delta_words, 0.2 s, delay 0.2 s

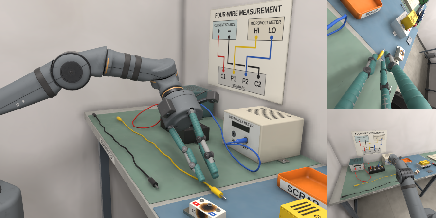R 101 295 603, 35 65 -68, 29 -76 -58, 26. Base. Camera 333, 0 24 97, 100 0 0

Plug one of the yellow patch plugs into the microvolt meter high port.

R right 2 down 3 near 3 tipaway 0 B500500500
